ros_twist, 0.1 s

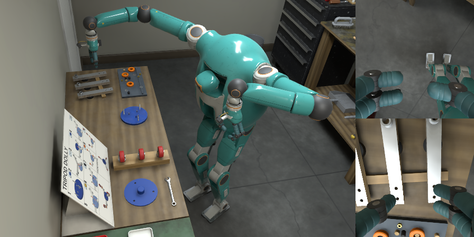R 448 -602 130, 1 2 -100, -30 -95 -2, 46, tips 0 -32 146, 12 31 146, -12 31 146. L 309 304 212, 0 0 -100, 0 -100 0, 26, tips 0 23 129, 12 -21 131, -12 -21 131. Base. Camera 1143 955 1187, -49 -57 -66, -79 61 5

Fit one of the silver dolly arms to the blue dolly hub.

right_twist: {linear: {x: 0.067, y: -0.139, z: -0.121}, angular: {x: 0.00, y: 0.00, z: 0.00}}
right_gripper: {position: 0.046}
right_thumb: {thumb_x: 0.000, thumb_y: 0.000, thumb_z: 0.000}
right_index: {index_x: 0.000, index_y: 0.000, index_z: 0.000}
right_middle: {middle_x: 0.000, middle_y: 0.000, middle_z: 0.000}
left_twist: {linear: {x: 0.000, y: 0.000, z: 0.000}, angular: {x: 0.00, y: 0.00, z: 0.00}}
left_gripper: {position: 0.026}
left_thumb: {thumb_x: 0.000, thumb_y: 0.000, thumb_z: 0.000}
left_index: {index_x: 0.000, index_y: 0.000, index_z: 0.000}
left_middle: {middle_x: 0.000, middle_y: 0.000, middle_z: 0.000}
cmd_vel: {linear: {x: 0.000, y: 0.000}, angular: {z: 0.00}}
